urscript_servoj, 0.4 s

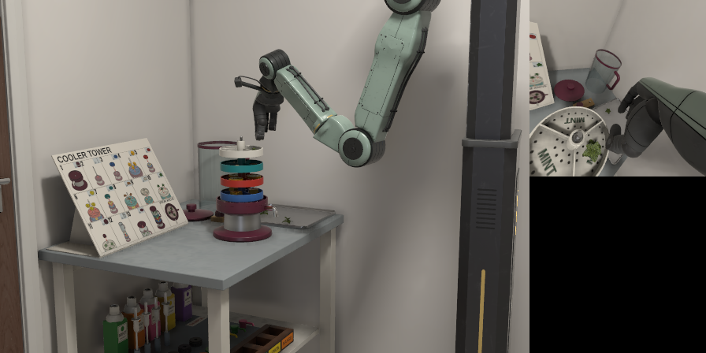R joints 14 13 121 -27 -104 41, 558 -197 273, 9 2 -100, 40 -92 1, 16, tips 22 32 129, 23 81 131, 8 52 89, -13 49 80. Torso joints 760. Camera -238 1842 548, 35 -92 -17, -93 -36 -1
servoj([0.2445, 0.2324, 2.1066, -0.4718, -1.8091, 0.7114])
rq_move(220)
set_thumb([0.022, 0.032, 0.129])
set_index([0.023, 0.081, 0.131])
set_middle([0.008, 0.052, 0.089])
set_ring([-0.013, 0.049, 0.080])
set_torso([0.760])

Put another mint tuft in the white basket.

servoj([0.3852, 0.2845, 1.8804, -0.4355, -1.6514, 0.6488])
set_thumb([0.022, 0.031, 0.129])
set_ring([-0.013, 0.049, 0.079])
